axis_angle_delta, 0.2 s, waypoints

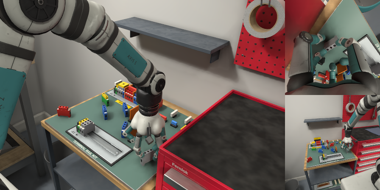R 541 -41 65, 0 0 -100, 28 96 0, 50, tips 0 -45 147, 25 -7 148, 16 22 108, -16 22 108, -25 -7 148. Base. Camera 4 -411 650, 70 51 -50, 61 -80 3

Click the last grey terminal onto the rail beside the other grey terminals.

position: 0.0 0.0 0.0; gripper: 5.0; thumb: 0.0 -0.1 0.1; index: -0.9 0.0 -0.4; middle: 0.0 0.0 0.0; ring: 0.0 0.0 0.0; little: 0.8 0.1 -0.4
